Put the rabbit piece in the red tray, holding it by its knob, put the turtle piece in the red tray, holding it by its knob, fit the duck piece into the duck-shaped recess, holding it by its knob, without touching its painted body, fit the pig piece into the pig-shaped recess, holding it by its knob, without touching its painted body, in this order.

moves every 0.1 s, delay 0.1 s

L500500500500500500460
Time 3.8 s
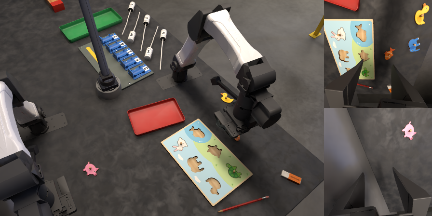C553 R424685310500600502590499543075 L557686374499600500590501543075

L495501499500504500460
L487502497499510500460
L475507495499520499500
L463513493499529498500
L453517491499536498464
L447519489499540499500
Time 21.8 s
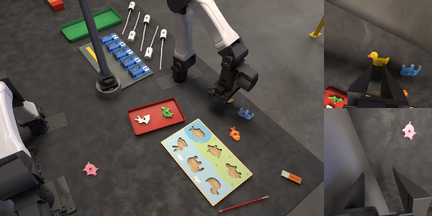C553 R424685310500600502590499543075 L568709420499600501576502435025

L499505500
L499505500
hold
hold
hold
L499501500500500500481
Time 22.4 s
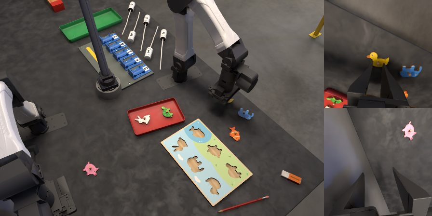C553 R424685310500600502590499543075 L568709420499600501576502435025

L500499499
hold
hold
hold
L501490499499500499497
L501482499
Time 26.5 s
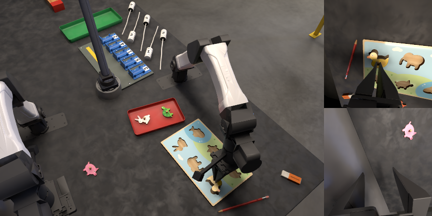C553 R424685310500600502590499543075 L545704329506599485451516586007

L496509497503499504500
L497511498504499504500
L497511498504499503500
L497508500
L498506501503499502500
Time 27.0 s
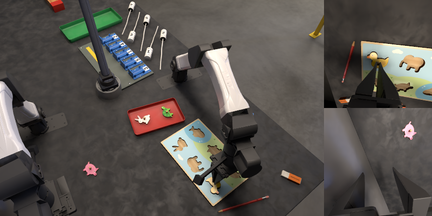C553 R424685310500600502590499543075 L544707328503599489450511586007

L497505504504500502500
L496505506505500502500
L497507506506500502500
L497509505508500503500
L498510502
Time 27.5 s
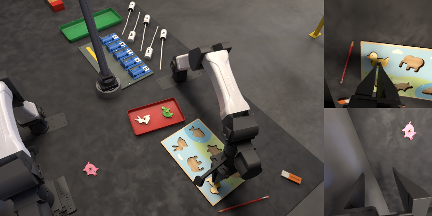C553 R424685310500600502590499543075 L544707329502600493449507586007

L499510500
L498510500
hold
hold
L500498500498500502500
L501488499493500503500
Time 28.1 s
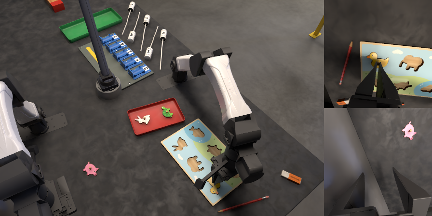C553 R424685310500600502590499543075 L544707329501600495449504586007

L500483498487500506500
L500480498483500508500
L500479498482500508500
L501482497484500507500
L501494498491501505500
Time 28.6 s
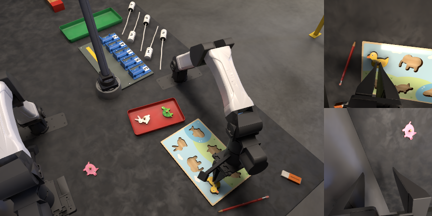C553 R424685310500600502590499543075 L544704328492597479448513584007

L502506500498501503500
L501507502
L501507502502500501500
hold
L501507502
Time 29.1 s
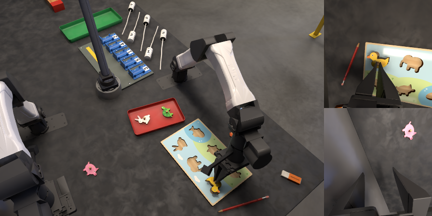C553 R424685310500600502590499543075 L545704328489596475448515584007

hold
L501509503504501501500
L501512504507502501500
L502513503508502501500
L503511501506501501500
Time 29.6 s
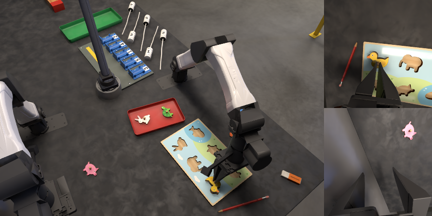C553 R424685310500600502590499543075 L544706329488597480449511585007

L502508500
L501507502504500501500
L501506505505500501500
L499505508505501501500
L499507508507501502500
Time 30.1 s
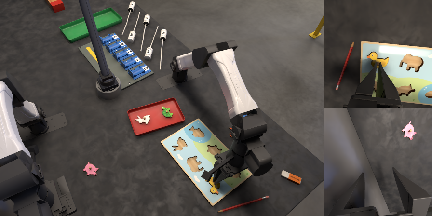C553 R424685310500600502590499543075 L545707329486598485449507586007

L500509507508500502500
L501510503507500502500
L502510501
hold
L502508501
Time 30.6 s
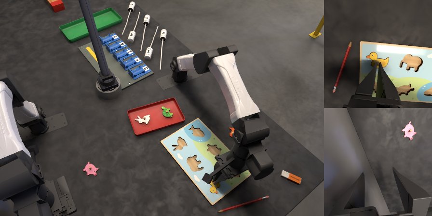C553 R424685310500600502590499543075 L544708329485598490449501586007

hold
hold
L502504500501500500519
L501501499500500500500
L501500500
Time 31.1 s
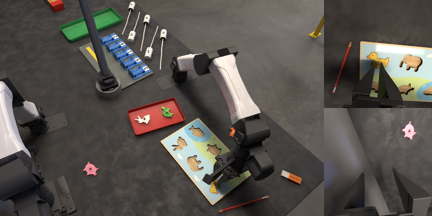C553 R424685310500600502590499543075 L544708329484598490449501586026

hold
L501501500
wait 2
L501487499498501500500
L497473499497502500500
L481466503498506501500
L463464507498509502500
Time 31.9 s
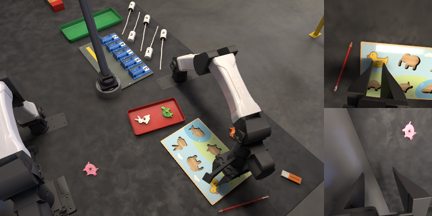C553 R424685310500600502590499543075 L543704330484598491451500587026

L446469506496511502500
L436477504495512501500
L432487507496512502500
L433493508497512502500
L434495511497512502500
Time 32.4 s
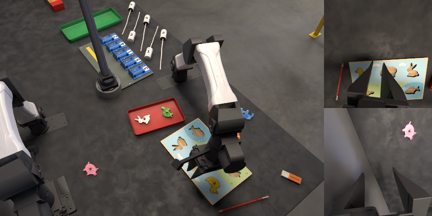C553 R424685310500600502590499543075 L518697333480597490467503594026

L434494512497512502500
L433494513497512503500
L433494512497512503500
L433497510498512503500
L432499509498512502500
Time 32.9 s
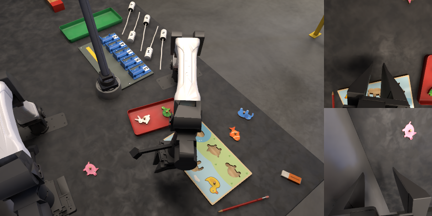C553 R424685310500600502590499543075 L490697338475597491484505599026

L432499510499512502500
L433499511499512503500
L434501512500512503500
L435505515501512502500
L436508513501512502500
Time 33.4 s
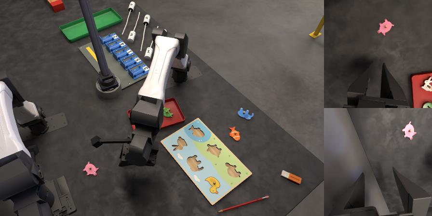C553 R424685310500600502590499543075 L463696344471596495502506600026

L438510511501512502500
L445512505500511503500
L454515501499510503500
L468517499499508502500
L481517498
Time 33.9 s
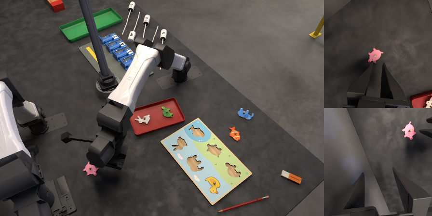C553 R424685310500600502590499543075 L442701346468595498517508598026

L490513498
L494508498500502501500
hold
hold
L498509498502501498500
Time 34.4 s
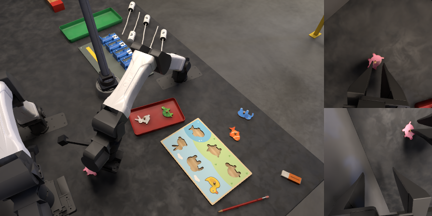C553 R424685310500600502590499543075 L440703346468595499518508598026

L500516496505500496500
L501518496506500496500
L499516498505501496500
L499511499504501497500
L500508498
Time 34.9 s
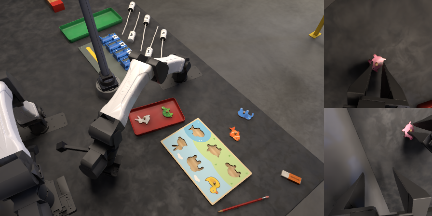C553 R424685310500600502590499543075 L440708344472596504519501598026

L499507500502500498500
hold
hold
hold
L500503500501500500481
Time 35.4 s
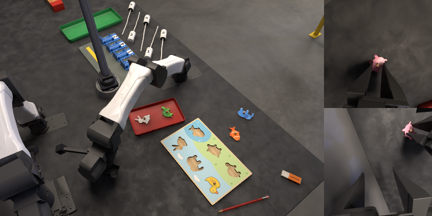C553 R424685310500600502590499543075 L440708344473596505519500598026

L499501500500500500500
L498501501
L499501500500500500497
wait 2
L499496501
L499491502501500499500
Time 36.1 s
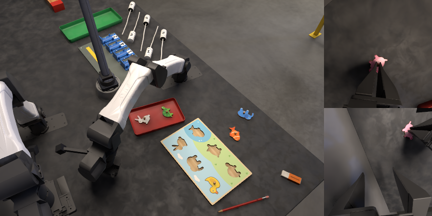C553 R424685310500600502590499543075 L440708344472596505519500598007

L499491502
hold
hold
hold
L501498500501505500500
L504493500500512501500
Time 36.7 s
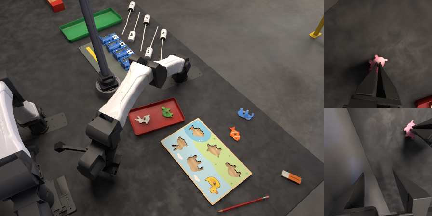C553 R424685310500600502590499543075 L440705344473596505519500598007

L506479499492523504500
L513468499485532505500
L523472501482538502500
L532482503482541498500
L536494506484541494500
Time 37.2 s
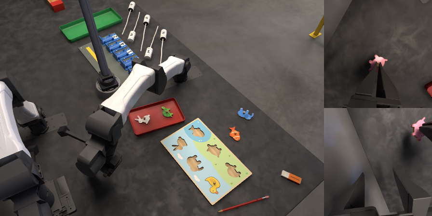C553 R424685310500600502590499543075 L445694344470595500556518581007

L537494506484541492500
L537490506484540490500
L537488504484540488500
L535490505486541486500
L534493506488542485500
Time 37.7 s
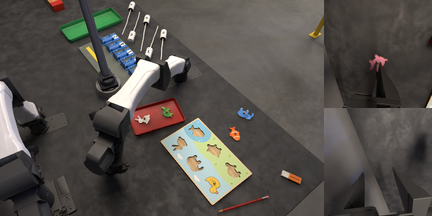C553 R424685310500600502590499543075 L459695347482598495594518529007

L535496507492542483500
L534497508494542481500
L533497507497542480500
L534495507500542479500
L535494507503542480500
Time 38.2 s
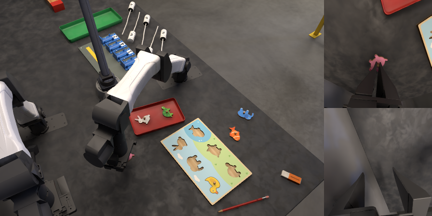C553 R424685310500600502590499543075 L475695349505599491594493467007

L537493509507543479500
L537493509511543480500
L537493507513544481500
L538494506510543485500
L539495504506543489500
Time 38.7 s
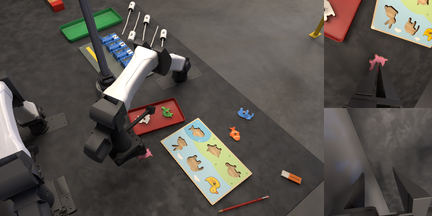C553 R424685310500600502590499543075 L491695352529596494551479417007

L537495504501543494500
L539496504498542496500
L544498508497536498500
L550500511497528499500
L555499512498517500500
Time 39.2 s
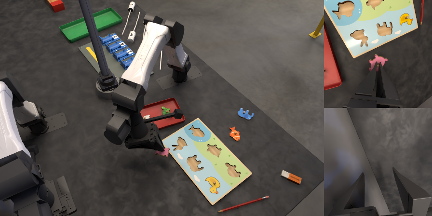C553 R424685310500600502590499543075 L507695353527593477493478403007

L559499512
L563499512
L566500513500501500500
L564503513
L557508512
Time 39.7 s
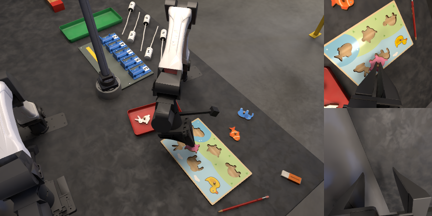C553 R424685310500600502590499543075 L534695358525593474483478404007

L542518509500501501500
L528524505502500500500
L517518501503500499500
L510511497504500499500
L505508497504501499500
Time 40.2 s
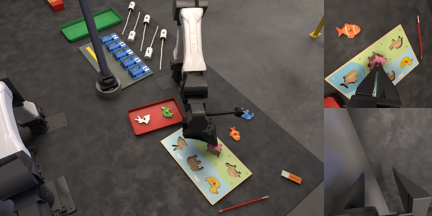C553 R424685311500600502590499543075 L549702360526594476483480404007

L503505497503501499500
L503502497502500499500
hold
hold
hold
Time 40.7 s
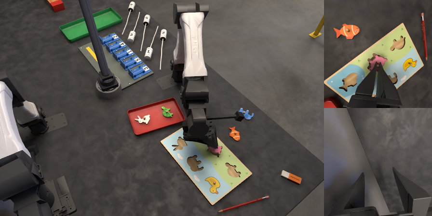C553 R424685310500600502590499543075 L549703359526594479482483403007

L502504501505501499500
L502507502509502499500
L502509502510502500500
L502509500508501500500
L502506500
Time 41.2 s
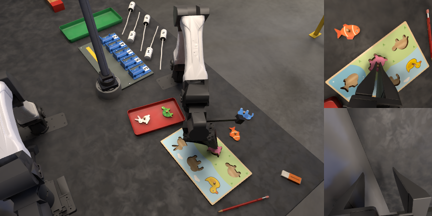C553 R424685310500600502590499543075 L549706360526596486480491402007

L502504501504500500500
L501503503505500500500
L501503505506500500500
L502504505506500500500
L502506504507500500500
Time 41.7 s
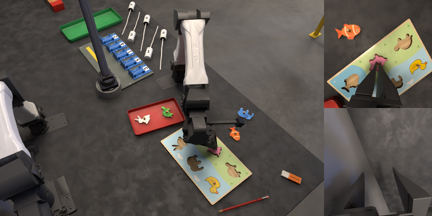C553 R424685310500600502590499543075 L549707360526596491480496402007

L501507501507500500500
L501507499506500500500
hold
L502505500
hold
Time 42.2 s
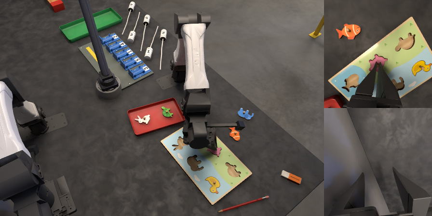C553 R424685310500600502590499543075 L549708360525597496480501402007

hold
L501496499496500503500
L500488498490500506500
L500484499484499509500
L500482499483499509500
L502489497
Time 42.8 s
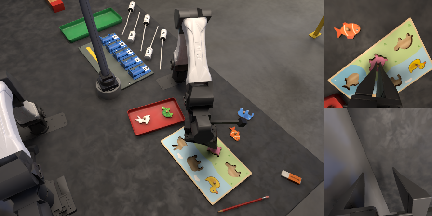C553 R424685311500600502590499543075 L549705360517597484482488402007

L503497497496500503500
L503501499500500501500
L502500500501500500500
L501500499
hold
L502501498
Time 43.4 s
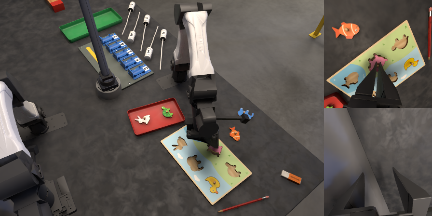C553 R424685310500600502590499543075 L550704360515597482482484403007

L500505498503502501500
L499508498506503502500
L499510499507502502500
L500510499506501502500
L501508500505500501500
L501504501504500501500
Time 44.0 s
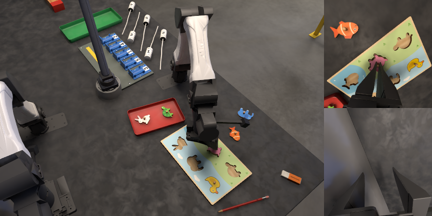C553 R424685310500600502590499543075 L549707360513598488480491402007

L500504503504500501500
L500504505505500501500
L499506505506500501500
L499508504507500501500
L500509501506500501500
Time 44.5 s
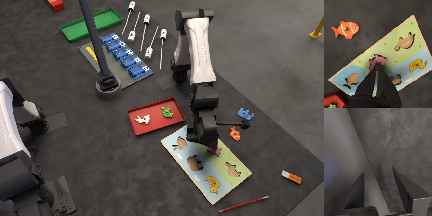C553 R424685310500600502590499543075 L549707360513599492480495402007

L500508499505500501500
hold
L501504499
hold
hold
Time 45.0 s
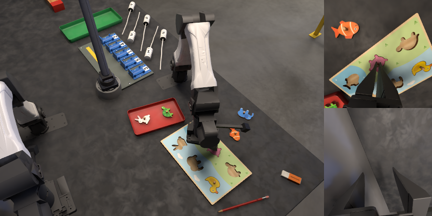C553 R424685310500600502590499543075 L549709360513599496480499402007

L500501499501500501519
L501499498500500500500
hold
hold
L502500499
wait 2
L500489498499500500500
L500477498498500500500
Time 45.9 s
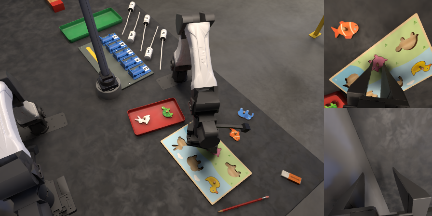C553 R424685310500600502590499543075 L549708360513599496480499402026

L497463503
L492452511
L491450524499500500500
L490455534500500499500
L491465532
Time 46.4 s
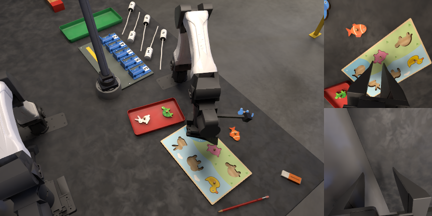C553 R424685310500600502590499543075 L547694365512599497480499402026

L492476525
L495488517
L497495510
hold
hold
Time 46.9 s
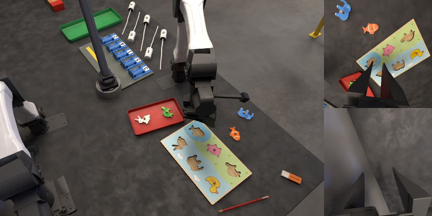C553 R424685310500600502590499543075 L545687372513599496480499402026

hold
hold
hold
hold
hold
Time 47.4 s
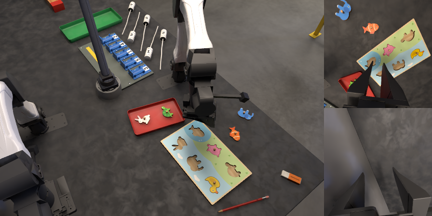C553 R424685310500600502590499543075 L545687372513599496480499402026

hold
hold
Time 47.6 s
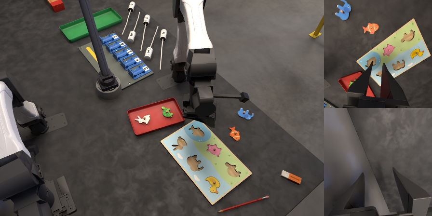C553 R424685310500600502590499543075 L545687372513599496480499402026

hold
hold
hold
hold
hold
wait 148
done
